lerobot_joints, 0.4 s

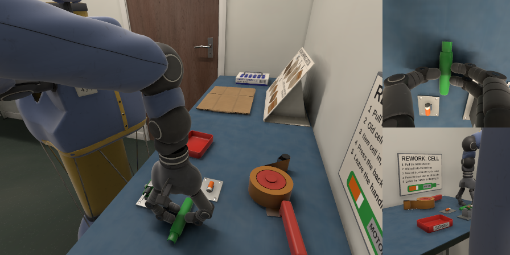R joints 117 29 -118 120 -66 13 -26, 652 -101 9, 0 0 -100, -92 -39 0, 19, tips 0 -23 159, 15 18 160, -15 18 160. Torso joints 505. Camera 907 -317 444, -60 64 -48, 74 67 -5
{"j1.pos": 117.1, "j2.pos": 29.4, "j3.pos": -118.3, "j4.pos": 119.6, "j5.pos": -66.4, "j6.pos": 13.0, "j7.pos": -25.7, "grip.pos": 12, "thumb_x.pos": 0.0, "thumb_y.pos": -23.1, "thumb_z.pos": 158.6, "index_x.pos": 15.2, "index_y.pos": 18.4, "index_z.pos": 159.9, "middle_x.pos": -15.2, "middle_y.pos": 17.7, "middle_z.pos": 160.0, "t1.pos": 505.2}

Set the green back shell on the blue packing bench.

{"j1.pos": 116.7, "j2.pos": 29.4, "j3.pos": -118.4, "j4.pos": 119.7, "j5.pos": -66.2, "j6.pos": 12.3, "j7.pos": -25.6, "grip.pos": 12, "thumb_x.pos": 0.0, "thumb_y.pos": -24.0, "thumb_z.pos": 158.9, "index_x.pos": 15.2, "index_y.pos": 19.1, "index_z.pos": 160.0, "middle_x.pos": -15.2, "middle_y.pos": 18.4, "middle_z.pos": 160.0, "t1.pos": 505.1}
